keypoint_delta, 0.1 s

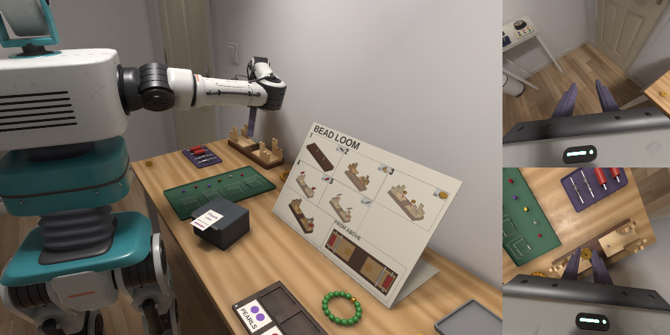R -14 468 1183, -15 99 1, 8 1 100, 27. L -829 272 1090, -2 71 71, 100 0 4, 46. Camera 586, -1 47 88, 100 2 0

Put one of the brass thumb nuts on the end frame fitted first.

R521525494529502511526502486 L500500500501500501501500500
